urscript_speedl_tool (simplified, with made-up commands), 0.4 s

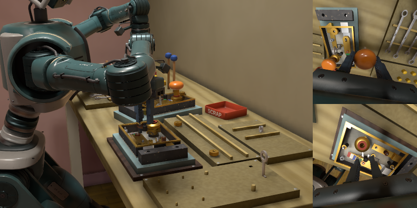R -46 385 1205, 0 100 0, 84 0 -55, 26. L -65 310 1610, 0 100 0, -32 0 95, 51. Base. Camera 460, -1 27 96, 100 3 0

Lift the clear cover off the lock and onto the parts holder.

right: speedl(in_tool([-0.005, 0.000, 0.007, 0.00, 0.00, 0.12]), a=5)
right: rq_move(195)
left: speedl(in_tool([0.000, 0.000, 0.000, 0.00, 0.00, 0.00]), a=5)
left: rq_move(160)
set_base([0.000, 0.000, 0.000])
